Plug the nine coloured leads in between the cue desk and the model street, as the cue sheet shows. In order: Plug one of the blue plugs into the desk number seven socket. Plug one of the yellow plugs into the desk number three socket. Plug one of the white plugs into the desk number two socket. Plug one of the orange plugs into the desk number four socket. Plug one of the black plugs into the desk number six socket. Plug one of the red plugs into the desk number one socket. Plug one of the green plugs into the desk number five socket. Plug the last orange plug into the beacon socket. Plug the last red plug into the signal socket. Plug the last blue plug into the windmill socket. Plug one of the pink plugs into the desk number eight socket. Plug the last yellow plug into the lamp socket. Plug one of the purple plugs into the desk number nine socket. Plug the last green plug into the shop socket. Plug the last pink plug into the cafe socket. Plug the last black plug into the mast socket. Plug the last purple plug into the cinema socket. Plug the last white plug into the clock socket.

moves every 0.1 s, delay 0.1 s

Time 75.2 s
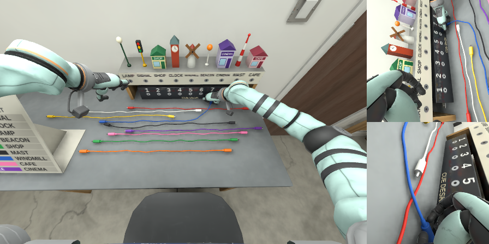C557 R538625363516590540408499539009t514524590i514555591m505537563e599578282 L442574328471591531428501430030t513490591i513432591m505463562e375524261 E500546

hold
Rt500497500i500496500
Ri500496501
R501502499i500496501
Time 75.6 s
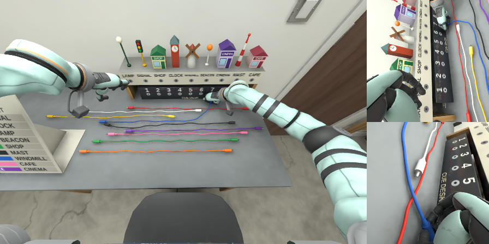C557 R538625363516590540408499539006t514525590i515551591m505537563e599578282 L442574328471591531428501430030t513490591i513432591m505463562e375524261 E500546

Ri500496501
Ri500496501
Ri500496501
Ri500496501
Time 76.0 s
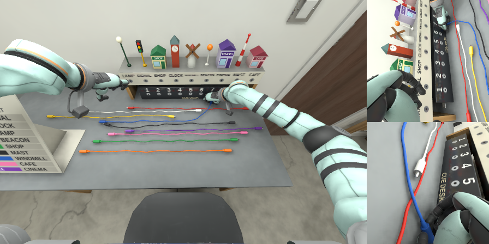C557 R538625363515590540408499539006t514523590i515547591m505537563e599579282 L442574328471591531428501430030t513490591i513432591m505463562e375524261 E500546

Ri500496500
Rt501506498i501496498m500500499
Rt501512496i502491495m500500497
Rt502516493i503488492
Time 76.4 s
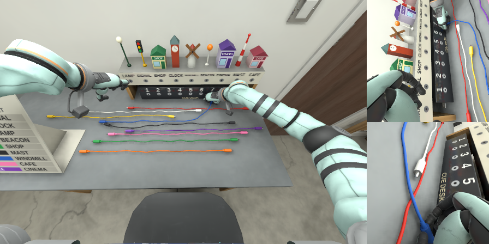C557 R538625363516590540408499539004t514524590i516545591m505537562e599578282 L442574328471591531428501430030t513490591i513432591m505463562e375524261 E500546

Rm500500497
Rt502515493i503486491m500500497
hold
Rm500500497
hold
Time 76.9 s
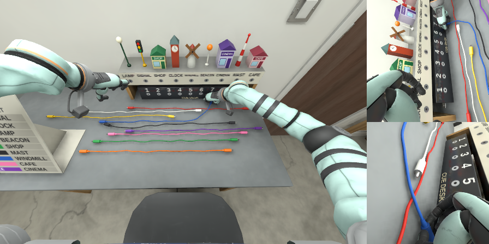C557 R538625363516590540408499539003t515526590i516546591m505537558e599578282 L442574328471591531428501430030t513490591i513432591m505463562e375524261 E500546

hold
Rm500500498
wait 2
R502493497m500501498 L506501501t500495500i500505500
R502483494 L512504503500503500500i500504499m500500499
R501469487499494500500t501512494i503486491 L515507504500513501500t500499500i500502500m501500500
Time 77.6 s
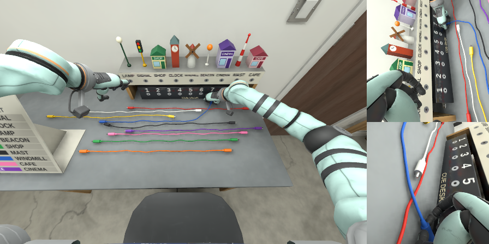C557 R538624363516590540408499539003t515526590i516546591m505537554e600578282 L443574328471591531428501430029t513489591i513432591m505463562e375524262 E500546

R501460479498488500500t501508497i502490495 L517509504500524500500t500498500i500502500m501500500
R500463477498486501500t501508496i502490494 L518512504500528500500t501493498i501508498m500500499
R500473480497487501500t501510495i503488492 L518514505501528500500t500499500i500501500m499500500
R500486489497488500500t501512494i503487491 L519516506501528499500t501495499i501505499m499500499
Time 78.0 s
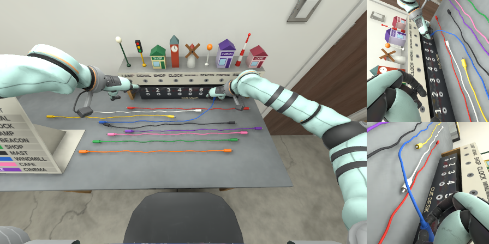C557 R538610355510591540403499526003t515526590i516546592m505538553e606570280 L450579330481591537411500455022t513485590i514437591m506463562e376527266 E500546

R500498498497489500500t501513493i503485490 L519516506500528499500t500502501i499496502m500500501
R501511506497488501500t501512494i503486491 L520517506500529500500
R500520512498487501500t500508497i502490494m500500499 L520517506501529500500
R500521513499492500500t500506498i501492495 L520518505501529500500t500502500i500499500
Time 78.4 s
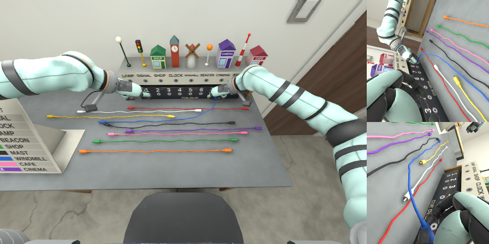C557 R538610354503593537400500508003t514526590i516546592m505538553e606569281 L460587333499591542400500497020t514483590i514437592m505463562e379533273 E500546

R500516511t501508497i502490494 L519519505501528500500
R500508508t501510495i502489492 L519519505501528500500
R500502505t501509496i502490493 L519519504500529500500
R500499503t501505497i502492495 L519519504500529500500e529523525
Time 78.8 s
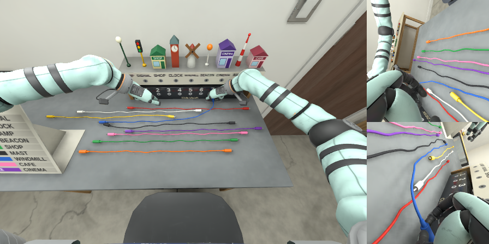C557 R538617359500593536400499501003t514526590i516546592m505538552e600573284 L469596335517591539408500540023t514485591i513436592m505463562e386544283 E500546

R500499502 L519519505501528500500e533520525
L518519505501528500500e535520523
L516520504501528500500e538519522
L515519504501527501500e541520519
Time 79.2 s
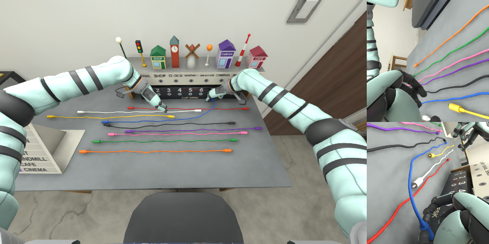C557 R538618361500593536400500501003t514526590i520545592m505538552e598574284 L477605338533591527434501576023t514485591i513436592m505463562e400554293 E500546

L514518504501525501500e543524515
L511517502501515501500e533524508
L508516501
L504509500
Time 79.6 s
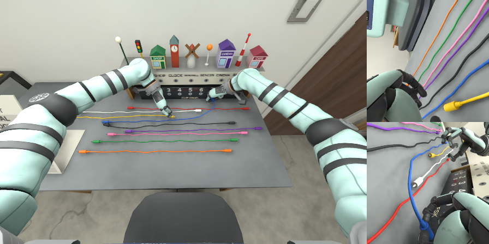C557 R538618360500593536400500501003t514526590i521545592m505538552e598573284 L484614339540590515464501593023t514485591i513436592m505463562e416564299 E500546

Rt502505498m500500501 L501502499500500500500
hold
R500498499
L499498499
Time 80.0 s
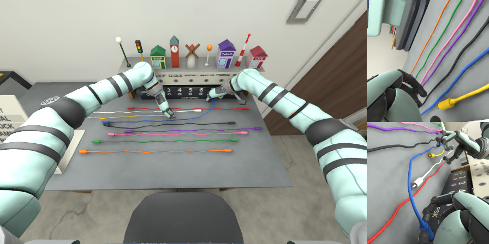C557 R538618360500593536400500501003t514526590i521545592m505538553e598573284 L485617339540590514465501594023t514485591i513436592m505463562e418566299 E500546

hold
Rt503506497i497492494 L498498499
L498498499
hold
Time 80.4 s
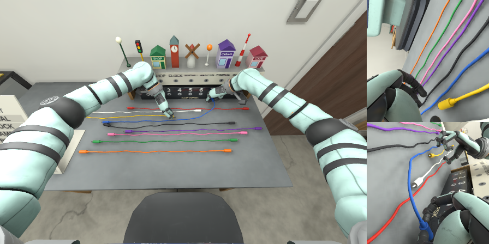C557 R538618360500593536400500501003t515526590i520545592m505538553e598573284 L485617340540591515465500594023t514485591i513436592m505463562e418566299 E500546

Ri500492496
hold
hold
L499498498
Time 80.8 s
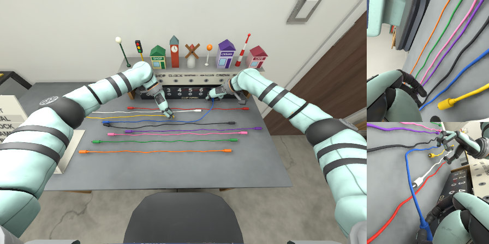C557 R538618360500593536400500501003t517526590i517546592m505538553e598573284 L484617340540591515465500594023t514485591i513436592m505463562e418566299 E500546

R499498499503499500500 L499499498t500496500i500505500
R497497500509499500500i501492494 L500502498t500495500
R496496502512500500500t500507497 L500505498i501505500
R497496503i500491494 L500505498501501501500i501505500
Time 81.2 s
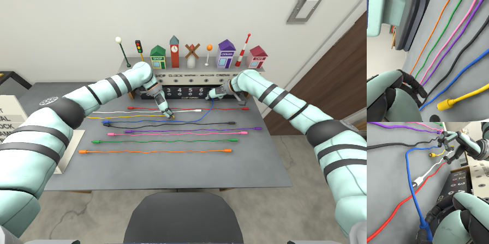C557 R537617361500591542400500500003t517526590i517546592m505538553e599574283 L484617339540591515465500594018t514483591i514440592m505463562e418566299 E500546

R498498503502500500500 L500505498t501498500i501505500
R499499504 L500505499t501498500i501505500
R500499504 L500506499t500497500i500505500
R501498502 L500507498t500497500i500505500
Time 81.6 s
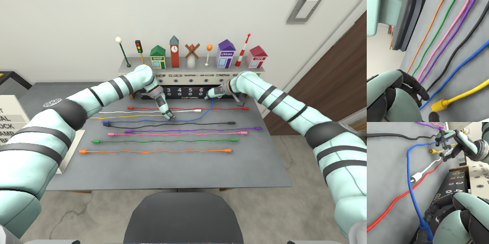C557 R537617363500588548400500500003t516526590i519546591m505538553e599575283 L485620339539591515466499594012t514479591i515445592m505463562e419567299 E500546

R501498501 L500508498t500496500i500505500
R501499502t500508496i499491494 L499509499i501505500
Rt500509496i499490494 L499508499t501496500i501505500
R501498502t500511495i500488493 L499504499t500499499i500502499
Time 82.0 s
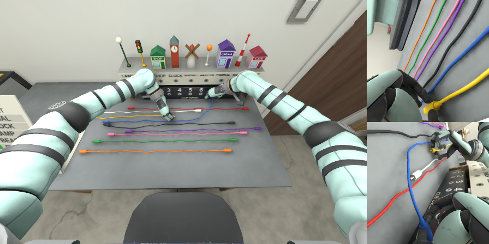C557 R537617364500588548400500500003t517526590i518546591m505538553e598575284 L485625339539591515466499594006t514475591i515451592m505463562e420570299 E500546

R502499503t501512495i501487492 L500502500t501491496i501509495m500500498
R502499504t501514493i502486490 L500502500t502485492i503514491m500500497
R503499505t501515492i503484488 Lt503482491i504516490
R502499506t501516492 Lm500500497
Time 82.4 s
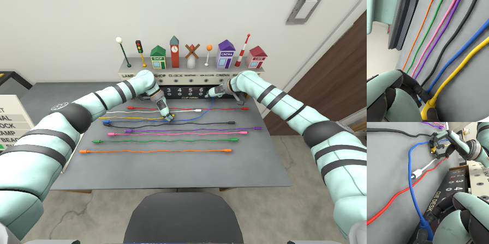C557 R538617365500588548400500500003t517526590i516546592m505538553e598576285 L485626340539591515466499594003t515473589i515452591m505463561e420571299 E500546

R502498507t501515493 Li504517489
R502497507 Lm500500497
R502497507
hold
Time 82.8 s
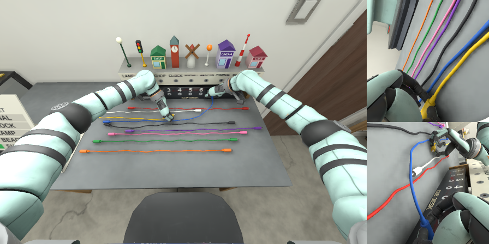C557 R538617367500588548400500500002t517527589i516546592m505538553e597576286 L485626340539591515466499594001t515472589i515453591m505463558e420571299 E500546

Lt501484492m500500498
hold
Rt500514494i504483487
Rt500508497i502489493 L500498500m500500498
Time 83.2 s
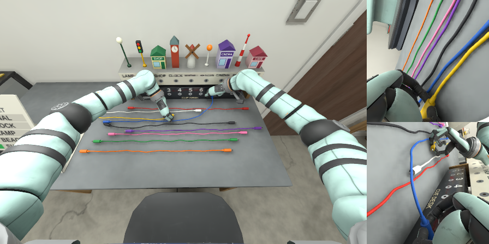C557 R538617367500588548400500500002t517527589i516546592m505538553e596576286 L485626340539591515466499594001t515472589i515452591m505463555e421571299 E500546

R502498501t500501500i500498499 L501488500
R502498499t500499500i500501500 L508476500500499500500t502485493i504516490m500499498
R502498498t500498500i500501500 L520465499500494500500t501490495i503513493
R502497497t499497500i500501500 L534462499500489500500t501494498i502509496m500499499e509481508
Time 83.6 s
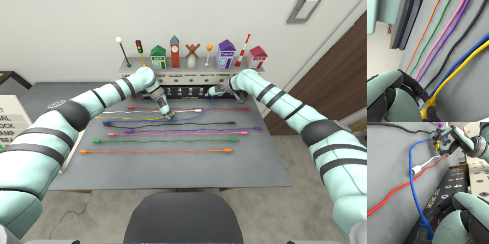C557 R538617367500588548400500500004t517527589i515548592m505538553e597575285 L486621339539591515465499594001t515472590i515453592m506463553e420568299 E500546

R501495497i500501499 L548468499499486500500t501493497i502510495e521483510
R501490495t498493502i499509499m500499503 L557477499499485500500t500491496i502511493
R501482493t498488503i499516498m500500505 L561486500500485500500t501489495i502513492
R499478490500502500500t497490502i498515499m500500505 L556491500500487500500t502487494i502514491
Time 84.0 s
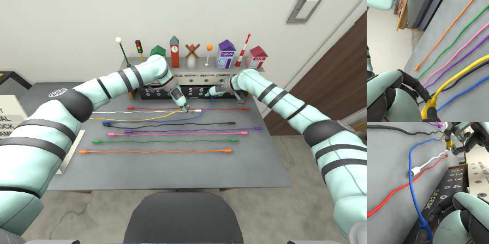C557 R538615365500588548400500500009t516523589i515552592m505538553e599574284 L506608339534591522447500585003t515473590i517453593m505462552e427561302 E500546

R495481486500509500500t498496500i499507500m500500505 L543495499500490500500t503486493i502515490
R493486484499516500500m500499504 L525495499501494500500t502484492i503516489
R491489484498521500500m500499504 L504489501501497499500
R488491487499524500500i500499500 L484484504500495499500t502485492e485490502
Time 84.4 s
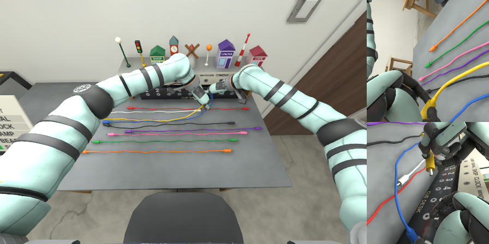C557 R537608360506588547401500514024t514514591i514565591m505537560e603570282 L524605340530592526435499576002t515472590i515453592m505462552e440560304 E500546

R487493489499526500500 L465482508500486500500t501490495i502511493
R486495490499526501500 L452485512499478500500t502490495
R486496491499526501500 L445494513499474500500t502488495i502513492
R486499491499526501500 L444505513498473501500t502486493i503514490
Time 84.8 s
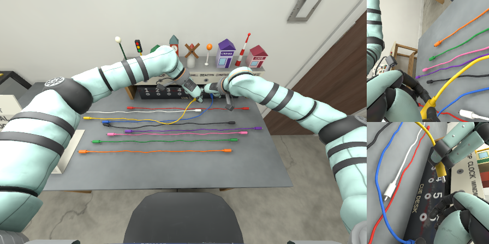C557 R533605355523589540413500550023t514515591i514564591m505536562e602569284 L511598344524592532421500561002t515472590i516453592m505462552e425554303 E500546

R486500492499527501500 L448514515498472501500t502485492i503515489e462497486
R486502493499527501500 L456521516498472500500t502484492i503516489e472499488
R486504493499526500500 L466528517498473500500
R487507494499526500500 L477530518499477501500
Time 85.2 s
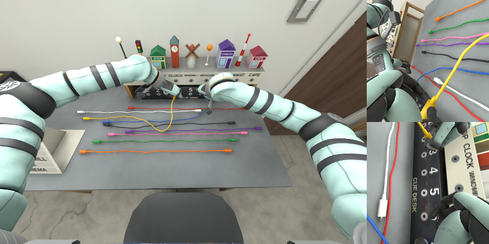C557 R527606352535590527440500580023t514515591i514564591m505536562e592573289 L489605352509593536403500523002t515472590i515453592m505462552e407553298 E500546

R489509495500527501500 L488525516500487501500
R490510494500526501500e466510506 L496519513500495500500
R491512495499526501500e466510504 L499509508
R493513495499522500500 L500501504
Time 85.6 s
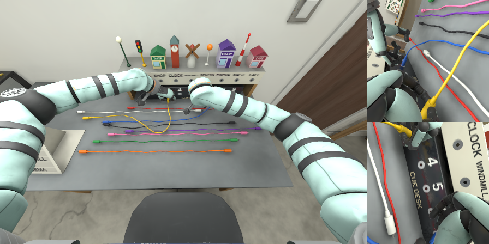C557 R522610350542590511476499597023t514515591i514564591m505536562e578578293 L482617359500594535400500500002t515472590i516453592m505462552e407557297 E500546

R495514495500513500500 L501499503t502487494i503513492
R496512496500506500500 Lt502492497i502509495
L501498500t501493497i502508495
hold
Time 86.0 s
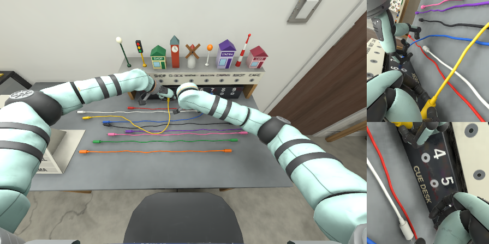C557 R520616348542591500499500600023t514515591i514564591m505536562e569582292 L482618361500593535400500500002t515472590i516453593m505462552e409558297 E500546

hold
hold
hold
L501498498
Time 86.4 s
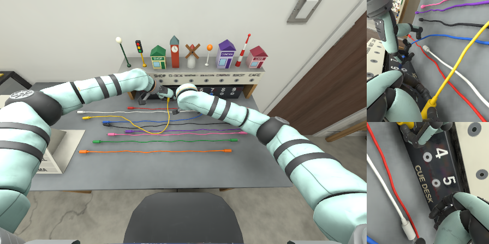C557 R520617348543590500499500600023t514515591i514564591m505536562e569582292 L482618361500593536400500500003t515473590i517453593m505462552e409558297 E500546

L502498498
hold
hold
R501505493 L501498503503496500500
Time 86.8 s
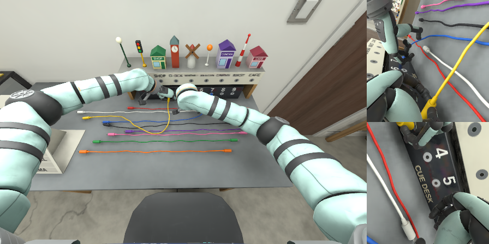C557 R520617348543591500499500600023t514515591i514564591m505536562e569582292 L482618361500593536400500500003t515473590i517453593m505462552e409558297 E500546

R502510488 L502497506504493500500
R503509488500501501500 L502497506503495500500t502492496i501509494
R503507491 L501498505
R501506495 L500498503i499509494
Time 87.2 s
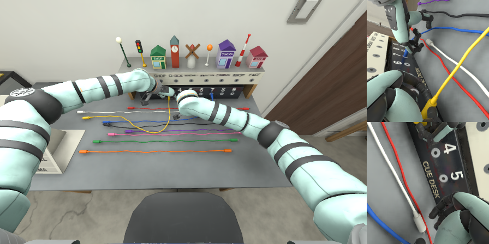C557 R520621344542591500500500600023t514515591i514564591m505536562e570585291 L482617364498592539400500493003t516473590i520454592m505462552e410557298 E500546

R500507498 L500498502t500490496i496510494
R501505499 L500499502t500488496i497511493
R501503498 L499499502t501487495i501513492
R500502496 L499499502t501485493i500514490
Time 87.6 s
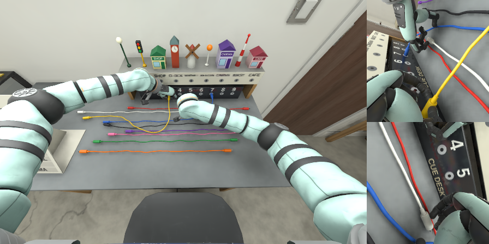C557 R520624344542591500500500600023t514515591i514564591m505536562e570587290 L482617365498592540400500493002t517473590i518453592m505462552e410558298 E500546

R500501494 L499499503t502484492i502516489
R500501493 L497498505t502483491i504517488
R500501493 L497498505
R500500493 L497498506
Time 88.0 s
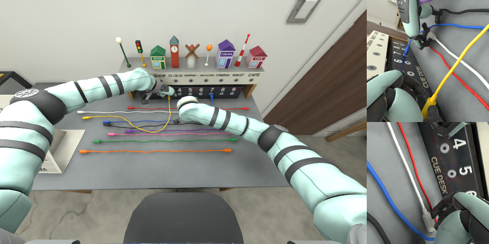C557 R520625342542591500500500600023t514515591i514564591m505536562e571588289 L482617366498592539400500494002t517472589i515453592m505462552e410558299 E500546

R500499494 L496498507
R500494497e501497502 L496498507
R499488501 L497498506
R497484507 L497498506
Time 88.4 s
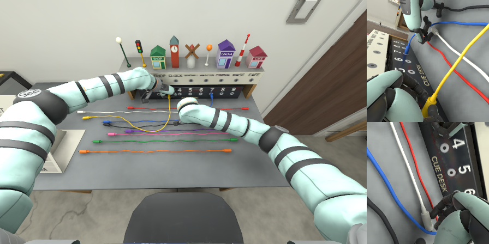C557 R520623340542591500500500600023t514515591i514564591m505536562e571589289 L482617367498592539400500494002t518472589i515453593m505462552e411559299 E500546

R496482511
R498486508 L497499505500499500500
R499491503
hold
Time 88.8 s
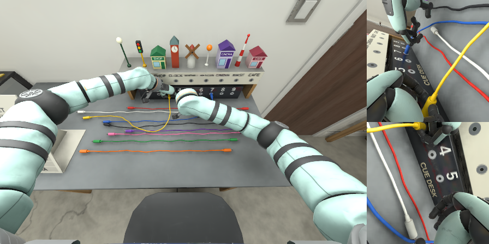C557 R519617343542591500500500600023t514515591i514564591m505536562e570586291 L482617368498592539400500494002t519472589i515453593m505462552e412559300 E500546

hold
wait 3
R499500501
hold
hold
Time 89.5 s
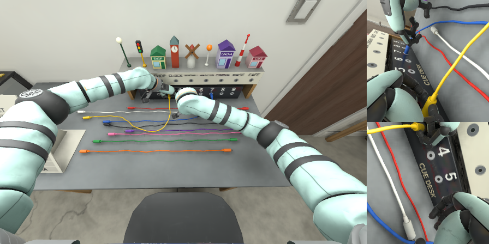C557 R519617344542591500500500600023t514515591i514564591m505536562e569586292 L482617368498592539400500494002t519472589i515453593m505462552e412559300 E500546

hold
R499502500501504500500t500504500i500495500
R499505501501507499500
R499506501500507499500i500495500
R498505500500507500500t500502500i500495500
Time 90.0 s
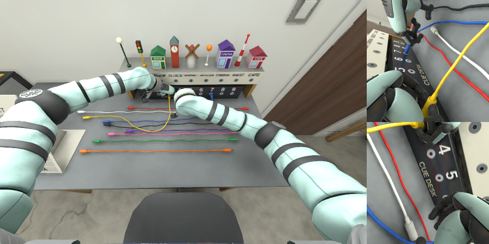C557 R519618344542591498505499600019t514517591i514560591m505536562e567587291 L482617368498592539400500494002t519472589i515453593m505462552e412559300 E500546

R498505500500507500500t500502500i500495500
R499506500500506500500t501503500i501495500
R500507500t501503500i501495500
R500508500500502500500t501503500i501495500
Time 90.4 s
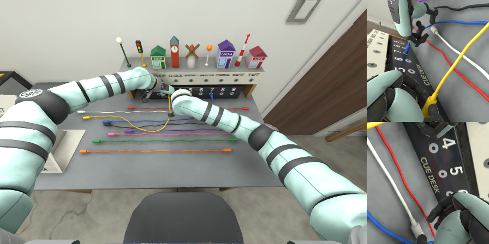C557 R519621344542591494516500599013t514520591i514555592m505536562e563589291 L482617368498592539400500494002t519472589i515453593m505462552e412559300 E500546

R500509500t500504500i500495500
R499509500t500504500i500495500
R499506500t500504500i500495500
R500503500t500504500i500495500
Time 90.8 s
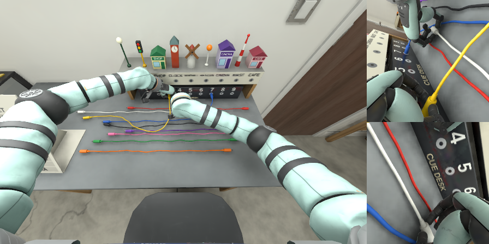C557 R518625344542591493517500598006t514524591i515549592m505536562e563589290 L482617368498592539400500494002t519472589i515453593m505462552e412559300 E500546

Rt501502499i501497499
Rt502508496i502492496m500500498
Rt502515492i503486491m500500497
Rt503516492i503485491
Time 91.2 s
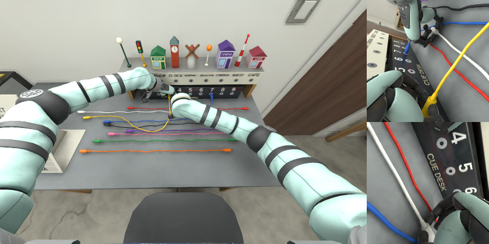C557 R518626344542591493517499598003t514526590i516547591m505536562e563589290 L482618368498592540400500494002t519472589i515453593m505462552e412559300 E500546

Rm500500497
Rt502515493m500500497
hold
Rm500500497
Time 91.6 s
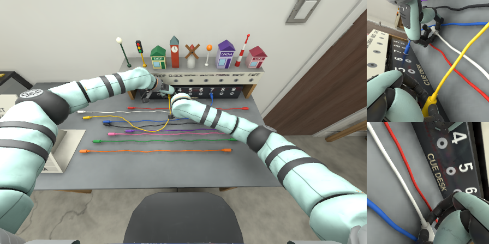C557 R518626344542591493517499598002t515527590i516547591m505536558e563589290 L482617368498592540400500494002t519472589i515453593m505462552e412559300 E500546

Lt499488495i503514491
L497498502t499496498i501505497
Rm500500498 L497499500t500501500i500499500
L498499499t500502500
R500501499e501497502 L498498498t500502500i499499500
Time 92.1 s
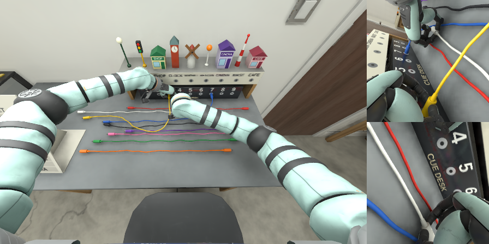C557 R518626344542591493517499598002t515527590i516547591m505536555e563589290 L482617368497592540400500493003t518472589i515451593m505462552e412559299 E500546

R499492499m500501499 L499496498t500502500i500499499
R499481499500499500500 L499492497t499506501i499494499m500500502
R497469499500492500500t502514493i503486491m500501499 L500484493t497510502i498487498m500501505
R494461499500484500500t501509496i502490494m500501499 L499478489t496511502i498484498
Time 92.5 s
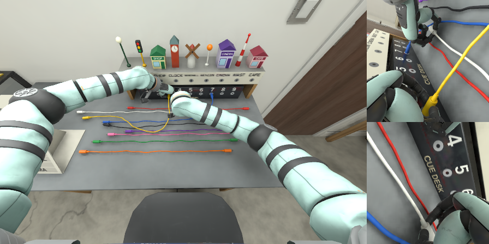C557 R518623343542591493517500599002t515527590i516547591m506537553e563588290 L482617367497592539400500493007t518475589i515449593m505462552e410557298 E500546

R491462499500479500500t501508497i502491496 L491480482500497500500t497507500i499491499m500500505e484481494
R487466500500476501500t501509496i502490494 L481485477500493500500t498502500i500498500m500500505
R482471501500474501500t501511495i501488493 L472489476500487500500
R478476502499474501500t502513494i501487492 L466491476500481500500m500501503
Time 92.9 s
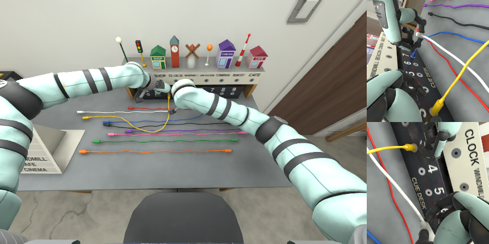C557 R514607344541591506486499599003t514527590i517547592m505538552e568581293 L477608360495592540401500488024t514486590i513435591m505463559e402549295 E500546

R473481502499474501500t502514493i503486491 L462494475499478500500
R469485502500474502500t502516492i503485489 L460495476499477501500
R467490502500474502500 L458497477500477501500
R466495503499474501500 L457499478500477500500
